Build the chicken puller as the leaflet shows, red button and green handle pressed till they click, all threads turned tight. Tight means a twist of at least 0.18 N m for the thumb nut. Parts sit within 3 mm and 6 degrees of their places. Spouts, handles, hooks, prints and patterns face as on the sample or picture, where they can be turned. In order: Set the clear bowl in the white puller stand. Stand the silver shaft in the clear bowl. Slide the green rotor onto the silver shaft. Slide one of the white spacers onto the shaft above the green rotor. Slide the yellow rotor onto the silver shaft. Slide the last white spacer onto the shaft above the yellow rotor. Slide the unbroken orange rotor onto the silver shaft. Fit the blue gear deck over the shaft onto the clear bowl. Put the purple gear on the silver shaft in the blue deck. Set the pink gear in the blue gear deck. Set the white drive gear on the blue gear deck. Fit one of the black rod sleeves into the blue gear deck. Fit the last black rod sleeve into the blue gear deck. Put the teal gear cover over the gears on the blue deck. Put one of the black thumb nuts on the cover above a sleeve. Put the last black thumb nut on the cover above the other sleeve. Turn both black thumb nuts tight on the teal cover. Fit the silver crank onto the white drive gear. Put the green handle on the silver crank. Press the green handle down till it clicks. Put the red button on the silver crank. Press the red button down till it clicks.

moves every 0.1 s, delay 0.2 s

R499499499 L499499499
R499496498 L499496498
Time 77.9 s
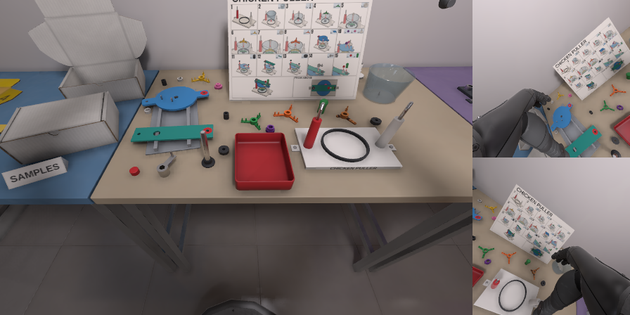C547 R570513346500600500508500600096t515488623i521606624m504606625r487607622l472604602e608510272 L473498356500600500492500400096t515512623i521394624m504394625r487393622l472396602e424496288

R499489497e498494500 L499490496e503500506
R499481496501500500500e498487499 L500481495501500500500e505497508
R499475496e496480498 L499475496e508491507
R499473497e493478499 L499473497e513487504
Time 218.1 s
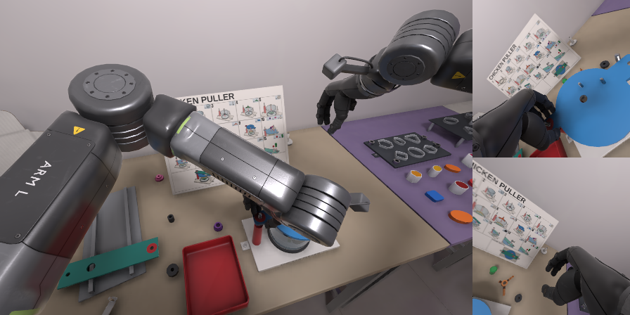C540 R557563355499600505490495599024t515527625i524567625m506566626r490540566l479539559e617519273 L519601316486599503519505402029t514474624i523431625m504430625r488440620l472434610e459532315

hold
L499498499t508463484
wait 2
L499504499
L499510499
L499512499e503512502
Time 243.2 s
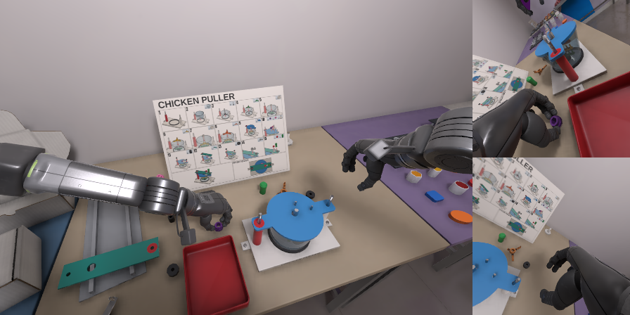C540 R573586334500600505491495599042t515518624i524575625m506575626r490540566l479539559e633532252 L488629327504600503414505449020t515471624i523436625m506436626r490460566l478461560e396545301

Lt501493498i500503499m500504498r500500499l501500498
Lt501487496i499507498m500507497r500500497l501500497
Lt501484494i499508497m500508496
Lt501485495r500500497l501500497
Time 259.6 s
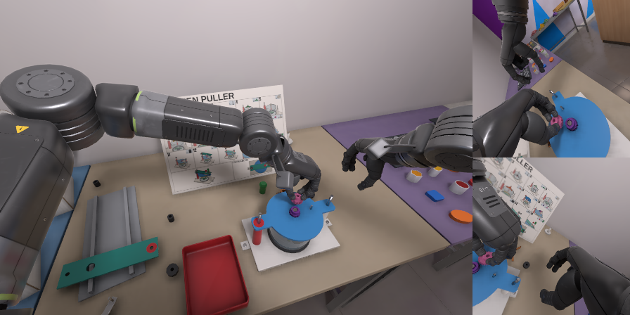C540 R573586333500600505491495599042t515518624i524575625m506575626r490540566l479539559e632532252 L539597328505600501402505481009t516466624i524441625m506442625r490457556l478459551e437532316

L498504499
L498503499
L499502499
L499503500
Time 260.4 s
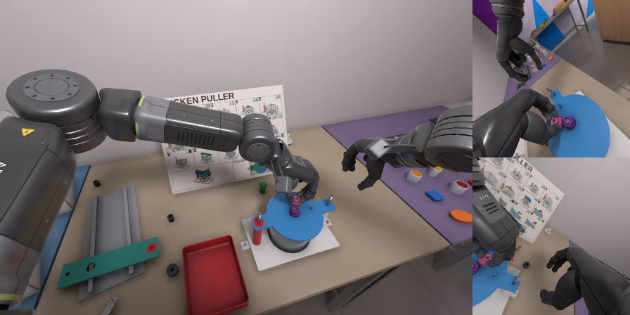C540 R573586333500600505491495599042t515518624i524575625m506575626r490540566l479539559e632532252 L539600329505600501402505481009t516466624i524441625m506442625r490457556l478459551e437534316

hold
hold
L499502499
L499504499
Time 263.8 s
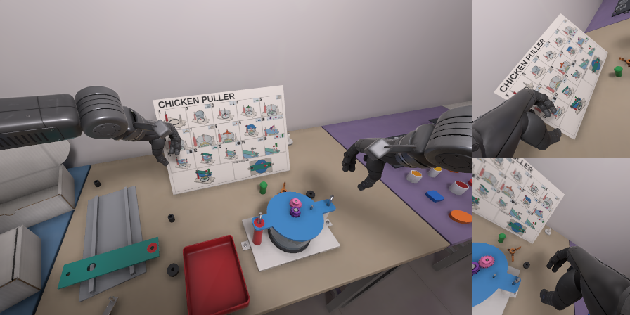C540 R573586334500600505491495599042t515518624i524575625m506575626r490540566l479539559e633532252 L452588356502600505473505404030t515476624i524431625m506431625r490460566l478461559e381531282

L443496517500484501500e490507486
L449495515500487501500e492504488
L462495511500491501500
L475495507500494500500
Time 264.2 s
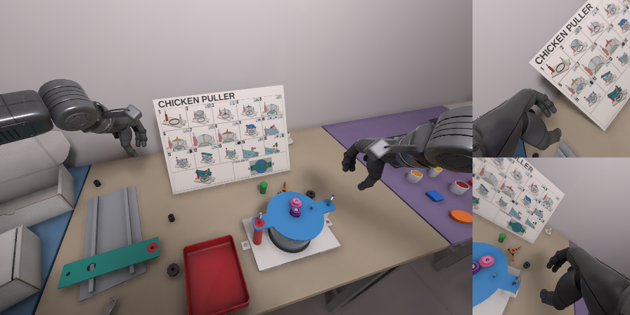C540 R573586334500600505491495599042t515518624i524575625m506575626r490540566l479539559e633532252 L427587363501600505500505400030t515476624i524431625m506431625r490460566l478461559e376534275

L489495504
hold
hold
L501499499
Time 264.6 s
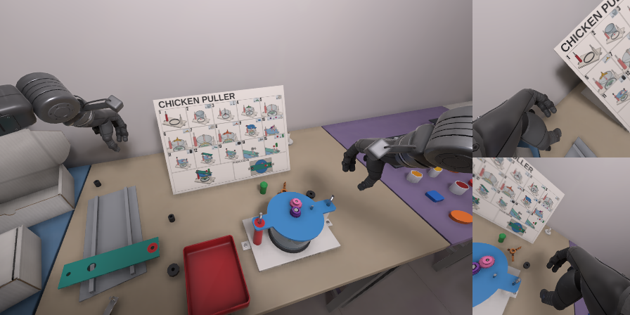C540 R573586334500600505491495599042t515518624i524575625m506575626r490540566l479539559e633532252 L415586367500600505509505401030t515476624i524431625m506431625r490460566l478461559e375535273

hold
hold
L501499500
L502499500
hold
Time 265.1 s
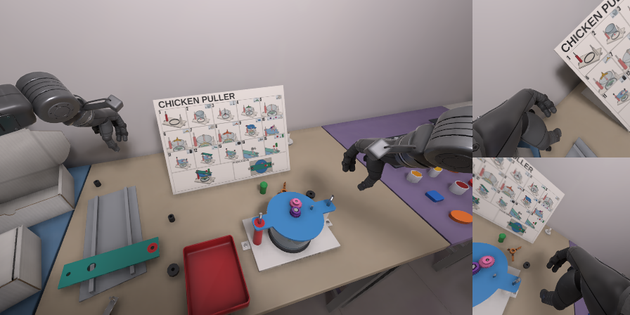C540 R573586334500600505491495599042t515518624i524575625m506575626r490540566l479539559e633532252 L415586367500600505509505401030t515476624i524431625m506431625r490460566l478461559e375535273

L501499499
hold
hold
B500498501
B502491506
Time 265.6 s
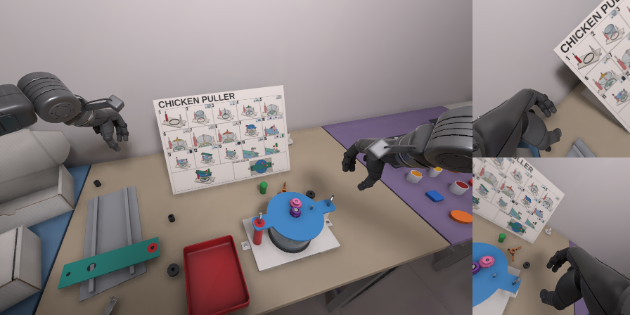C540 R573586334500600505491495599042t515518624i524575625m506575626r490540566l479539559e633532252 L416586367500600505509505401030t515476624i524431625m506431625r490460566l478461559e375535273

B504480512
B507469519
B509460524
B511452530
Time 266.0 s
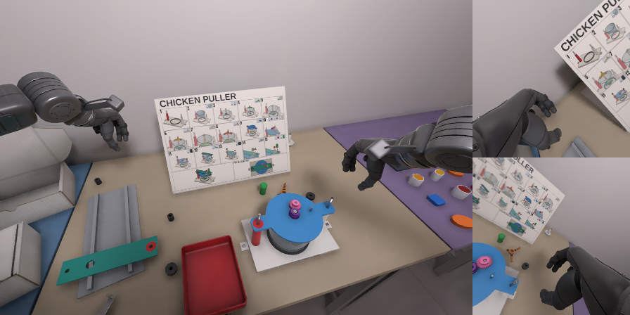C540 R574585334501600505491495599042t515518624i524575625m506575626r490540566l479539559e634532252 L416586367501600505509505401030t515476624i524431625m506431625r490460566l478461559e376535274

B512446534
B514441537
B515437539
B515435540
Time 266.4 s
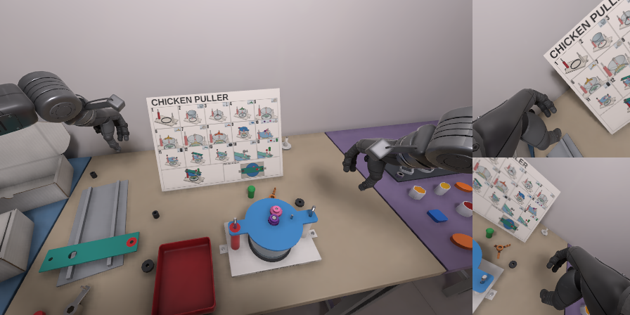C540 R574586334500600505491495599042t515518624i524575625m506575626r490540566l479539559e631532250 L416586367500600505509505401030t515476624i524431625m506431625r490460566l478461559e373535275

B515436540
R501500500 B515438539
B514440537
B512446534
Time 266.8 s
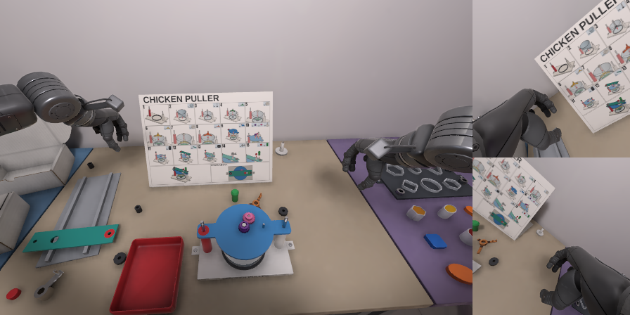C540 R573586334500600505491495599042t515518624i524575625m506575626r490540566l479539559e630532250 L415586367500600505509505401030t515476624i524431625m506431625r490460566l478461559e372535275

B511453529
B509461524
B506471518
B504481513
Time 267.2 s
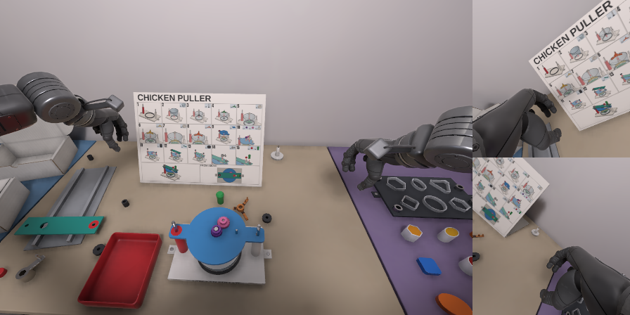C540 R573586334500600505491495599042t515518624i524575625m506575626r490540566l479539559e630532251 L415586367500600505509505401030t515476624i524431625m506431625r490460566l478461559e372535274

B502491506
hold
hold
hold
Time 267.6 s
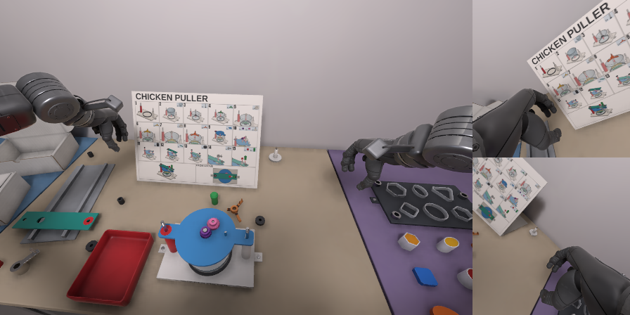C540 R572586334500600505491495599042t515518624i524575625m506575626r490540566l479539559e632531253 L415586367500600505509505401030t515476624i524431625m506431625r490460566l478461559e374535273

hold
hold
R499502504t500504500i500495500m500495500
R493504511t500505500m500494500
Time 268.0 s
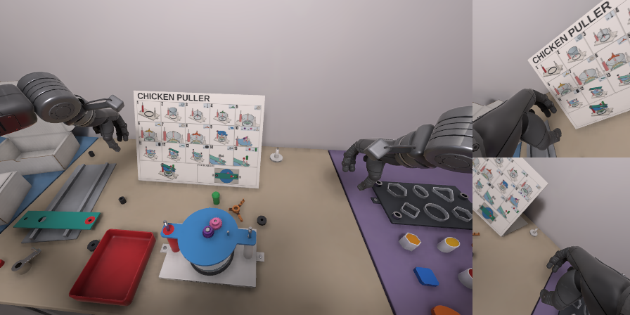C540 R573586334500600505491495599042t515518624i524575625m506575626r490540566l479539559e633532253 L416586367500600505509505401030t515476624i524431625m506431625r490460566l478461559e375535273

R484510525500499500500i500495500
R477517539i500499500
R473520549500498500500t501507499i499496500m500496499r500500499l500500499
R473519552501498500500t500501500i500499500m500499500r500500501l500499500e467497550
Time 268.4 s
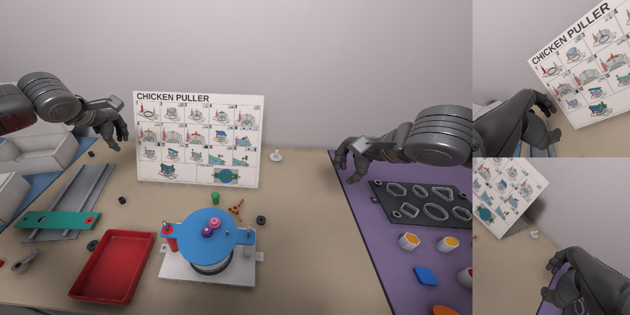C540 R569589341500600505491495599032t515523624i524570625m506570626r490540566l479539559e630530259 L416586367500600505509505401030t515476624i524431625m506431625r490460566l478461559e375535274

R474519553501498500500e464501548
R476519552501497500500m500502500r500500501l500500501e463508545
R476519553501497501500e462514542
R477519553501498501500e459516539
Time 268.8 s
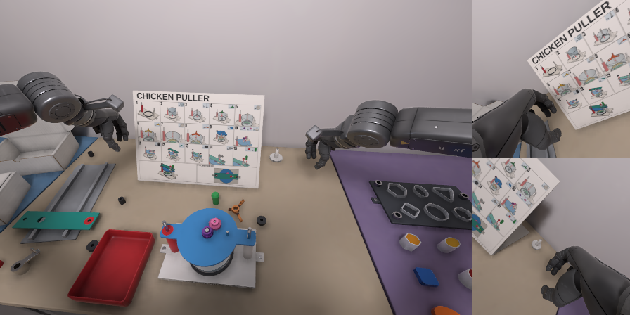C540 R558598363500600504488496599029t515525624i524569625m506568625r490540566l479539559e617529279 L416586367500600505509505401030t515476624i524431625m506431625r490460566l478461559e375535273

R478519555501498500500
R480518554501498500500
R482518551
R485516545502499500500
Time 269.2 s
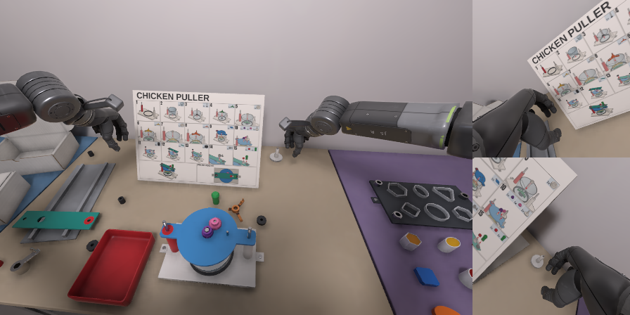C540 R548606386500600504484496599030t515524624i524569625m506570625r490540566l478539560e600535296 L416586367500600505509505401030t515476624i524431625m506431625r490460566l478461559e375535273

R491513532502499500500
R497510517
R500506506
R501503501
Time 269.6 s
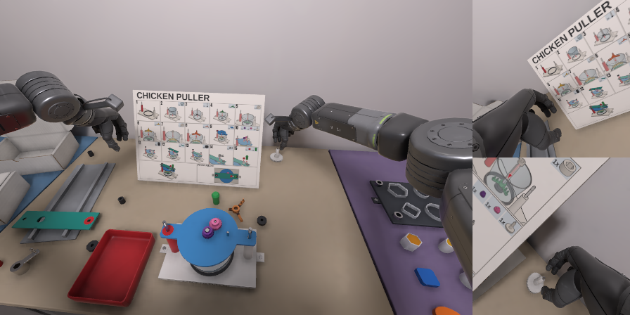C540 R542613402499600504482495598030t515524624i524569625m506570625r490540566l478539560e582548306 L416586366500600505509505401030t515476624i524431625m506431625r490460566l478461559e376535272

hold
hold
hold
R501508498
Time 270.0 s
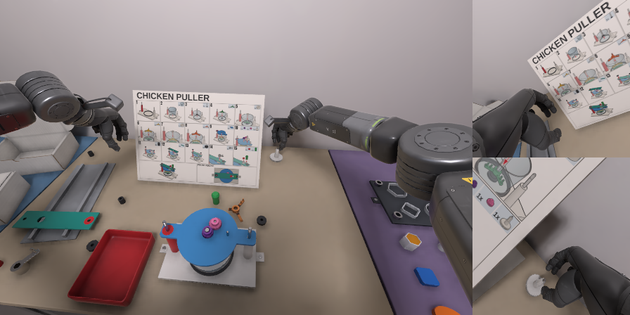C540 R542615403499600505482495598030t515524624i524569625m506570625r490540566l478539560e579550307 L416586366500600505509505401030t515476624i524431625m506431625r490460566l478461559e375535273

R501516498
R501521498
R501519499
R501516498
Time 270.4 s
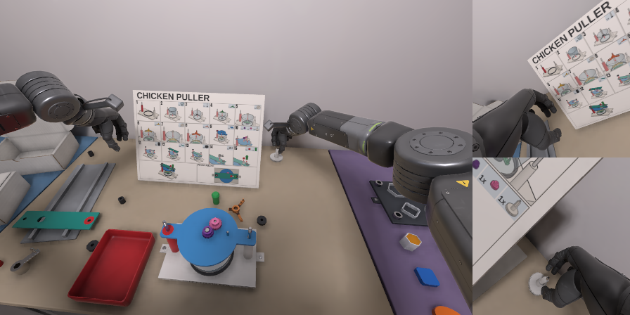C540 R542619403499600505482495598030t515524624i524569625m506570625r490540566l478539560e579552307 L416586366500600505509505401030t515476624i524431625m506431625r490460566l478461559e375535273

R501511498
R500507499
R500505499
hold
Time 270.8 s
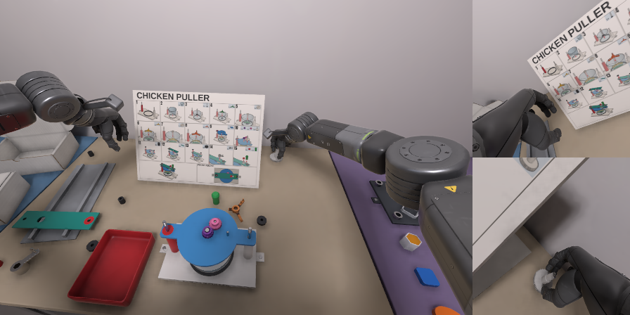C540 R542626403499600505482495598030t515524624i524569625m506570625r490540566l478539560e578556307 L416586366500600505509505401030t515476624i524431625m506431625r490460566l478461559e375535273

hold
Rt500503500i500497500m500498500
Rt500509500i500495500m500492500
Rt500510500i500495500m500490500
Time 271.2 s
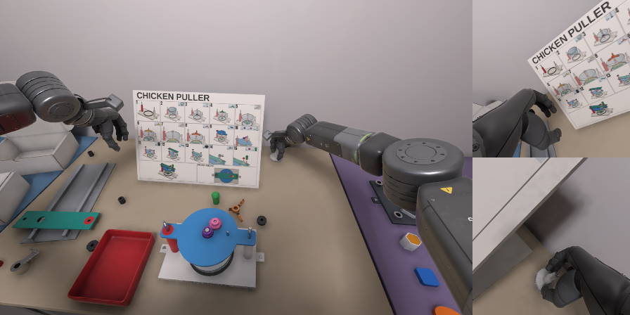C540 R542627403499600505482495598030t515524624i524569625m506570625r490540566l478539560e577557307 L416586366500600505509505401030t515476624i524431625m506431625r490460566l478461559e375535273

Rt500505500i500495500m500495500
Rt500504500i500495500m500496500
Rt500502499i500499499m500499499
Rt501506498i499498499m500496499r500500498l501500498
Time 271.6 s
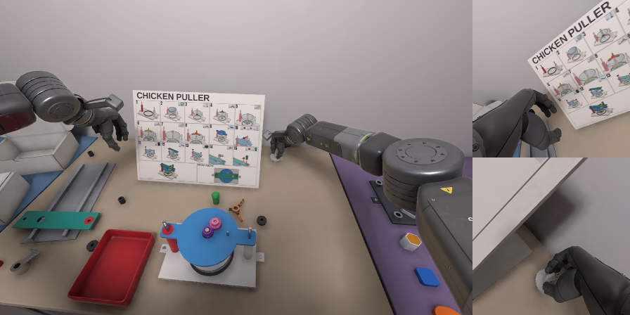C540 R542627403499600505482495598015t515532625i524563626m507562625r490540566l478539560e577557307 L416586366500600505509505401030t515476624i524431625m506431625r490460566l478461559e375535273

Rt501506498r500500497l501500497
Rt500506498m500496498r500500497
Rt500507498i500497499m499495498r500500497l501500497
Rt500509498i500496499m499494498r500500497
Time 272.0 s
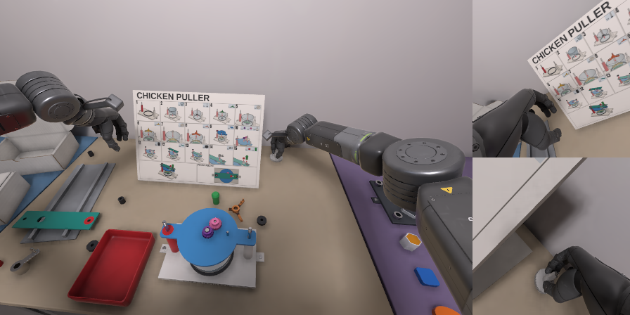C540 R542627403499600505482495598012t516534624i523561625m507561625r490540564l479539558e577557307 L416586366500600505509505401030t515476624i524431625m506431625r490460566l478461559e375535273

Rt500509497r500500497l500500498
Rt500510497i499496499m500494498r500500497l500500498
Rt499510497i499496499l500500498
Rr500501497l500501498
R502499498
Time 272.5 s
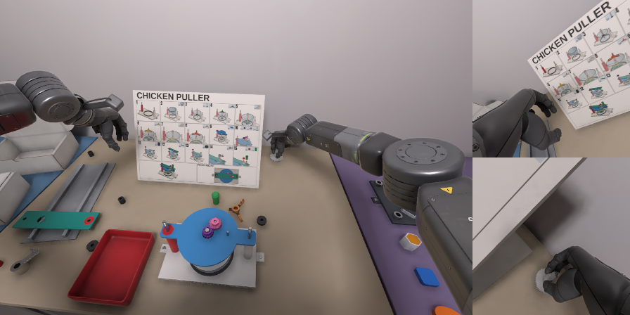C540 R542627403499600505482495598010t516535624i524560625m506560625r490540560l479539555e577557307 L416586366500600505509505401030t515476624i524431625m506431625r490460566l478461559e375535273

hold
Rr500501498l500501499
hold
hold
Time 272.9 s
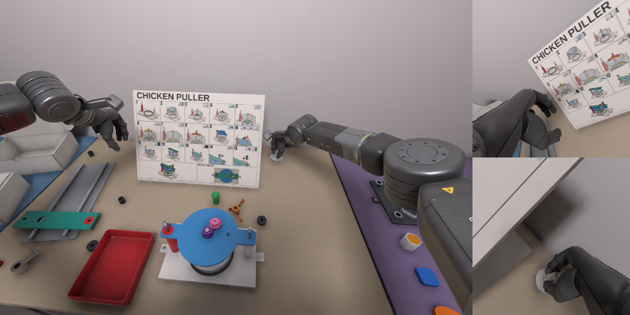C540 R542627403499600505482495598010t515535624i523560625m506560625r490541558l479540553e577557307 L416586366500600505509505401030t515476624i524431625m506431625r490460566l478461559e375535273

R501491495500499501500m500493497r499501499l500501499
R500482489
R498474475500497500500
R496472459500495500500
R494469449500493500500i499496499r500501500
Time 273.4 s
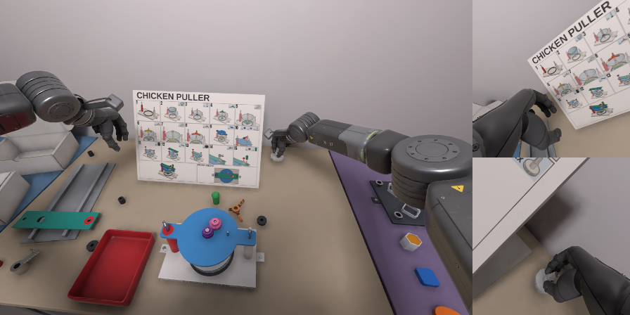C540 R542624401498600505482494598010t515535624i523560625m506560625r490542556l478542551e581554306 L416586366500600505509505401030t515476624i524431625m506431625r490460566l478461559e375535272

R492468444500491500500t500512496i499495498e534463479
R490469444499489500500t500514495i499494498m499492496
R488469443499489500500t500515495m499491496
R486471443499488500500
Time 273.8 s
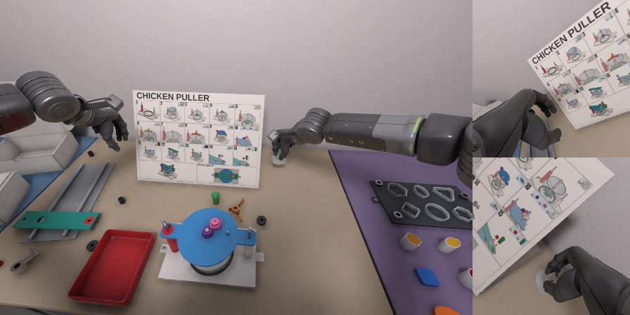C540 R539612382499600506472494596010t515535624i523560625m506560625r490543556l478542551e596539299 L416586366500600505509505401030t515476624i524431625m506431625r490460566l478461559e375535273

R484470443499487500500
R481472444499487500500
R478473444499487500500e510480483
R475475444499487500500e506481486
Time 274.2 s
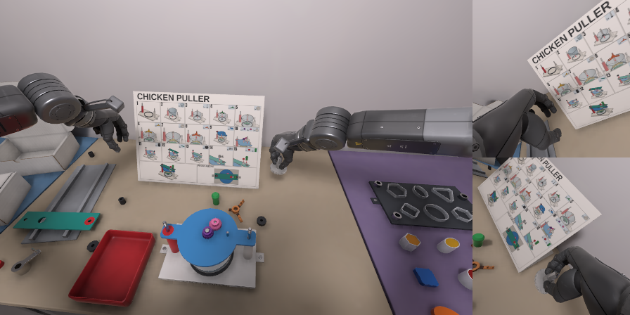C540 R533600359498600505457494590010t515535624i523560625m506560625r490543556l478542551e606530290 L416586367500600505509505401030t515476624i524431625m506431625r490460566l478461559e375535273

R473478445499487500500e501483490
R469481447500488500500e495485496
R465485448500488500500e489485502
R462491450499489500500e481485508
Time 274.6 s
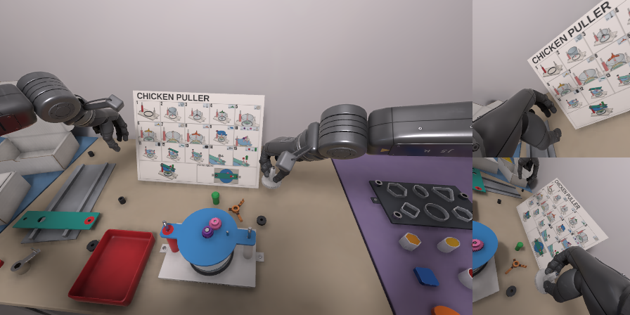C540 R523590336497600505441494581010t515535624i523560625m506560625r490543556l478542551e609522284 L416586367500600505509505401030t515476624i524431625m506431625r490460566l478461559e375535273

R459497452499490500500
R460510460499492500500t500511496m500493497
R466519470500493501500t500513496m500492497
R479521482t500512496m500493497
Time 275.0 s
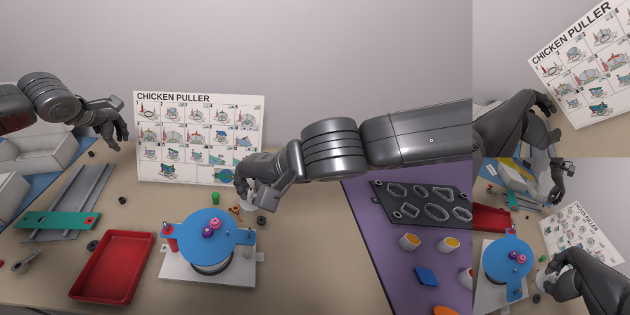C540 R507586315497600504429495570010t515535624i523560625m506560625r490543556l478542551e602516287 L416586367500600505509505401030t515476624i524431625m506431625r490460566l478461559e375535273

R493517492500498501500t499509497i500496499m500494497
R500510498
R501504499
R501501499i499497499m500494498
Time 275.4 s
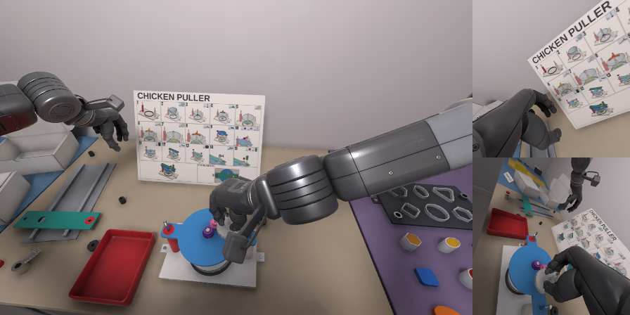C540 R497594307496600504425494565010t515535624i523559625m506560625r490543556l478542551e593520295 L416586367500600505509505401030t515476624i524431625m506431625r490460566l478461559e376535273

hold
hold
hold
hold
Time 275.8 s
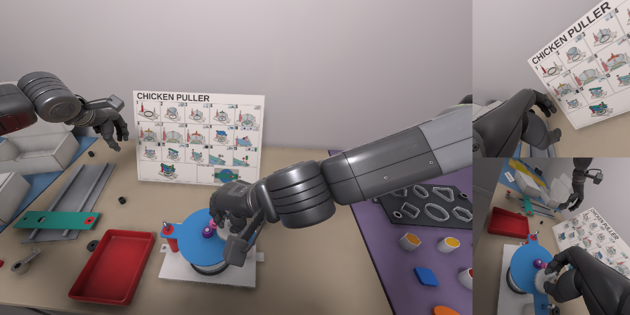C540 R497595307496600504424494565010t514534624i523559625m506560625r490543556l478542551e592521296 L416586367500600505509505401030t515476624i524431625m506431625r490460566l478461559e376535273

hold
hold
R501499500
hold
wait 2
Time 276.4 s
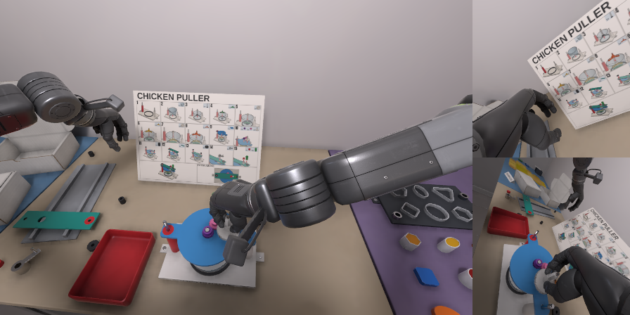C540 R497595307496600504424494565010t514534624i523559625m506560625r490543556l478542551e593521296 L416586367500600505509505401030t515476624i524431625m506431625r490460566l478461559e376535273

Rt501510497
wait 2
R501502499500501500500
R500504499500502500500
R500505499500502500500
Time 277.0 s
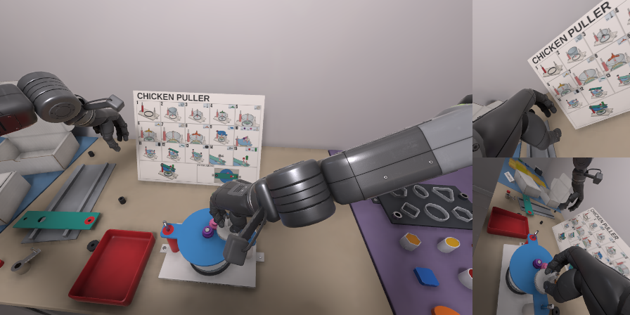C540 R497595307496600504424494565010t514534624i523559625m506560625r490543556l478542551e593521296 L416586367500600505509505401030t515476624i524431625m506431625r490460566l478461559e376535273

R501504499
R501504499
R501503499
R501503499
